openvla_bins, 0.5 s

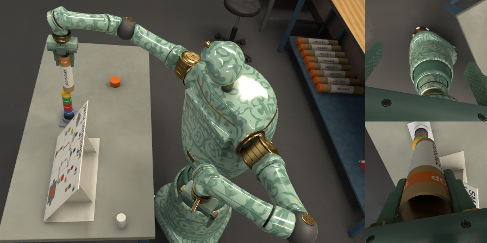R -485 -242 1485, -14 66 74, 99 6 13, 47. L 39 300 1185, -14 64 75, -78 -55 32, 110. Base. Camera 1409, 15 -64 -76

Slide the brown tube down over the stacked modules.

116 138 141 128 128 128 101 128 128 128 128 128 128 255 128 128 128
